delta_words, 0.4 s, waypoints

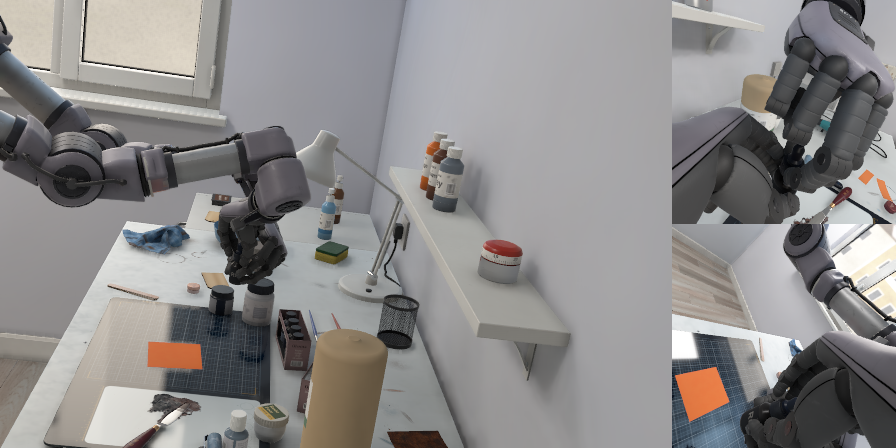R -98 502 1410, 7 94 32, -66 -20 72, 23, tips 16 29 124, 22 66 125, 5 67 125, -11 40 66, -27 38 60. L -96 535 1416, -49 65 -58, -76 0 65, 18, tips 12 -31 124, 22 -62 125, 5 -66 125, -12 -43 56, -28 -40 51. Base. Camera 767, 4 29 96, 99 -15 0

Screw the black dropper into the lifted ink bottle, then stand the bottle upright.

R right 1 down 1 tipaway 0 close 9t499503500i499494500m500496500r500500500l500500499 L up 1 close 15t507461481i498519492m500521491r500501501l500500500 B500500500
